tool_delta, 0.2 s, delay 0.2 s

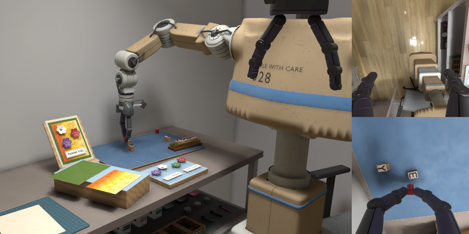R -195 434 1377, -3 100 5, 46 6 -89, 9, tips 0 -13 146, 0 13 147. L 191 74 581, 0 100 0, -68 0 73, 126, tips 0 75 146, 0 -74 147. Base. Camera 511, 1 25 97, 100 -2 0

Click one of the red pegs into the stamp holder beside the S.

R621539495507499487491t500506498i500491497 L500500500500500500500 B500500500
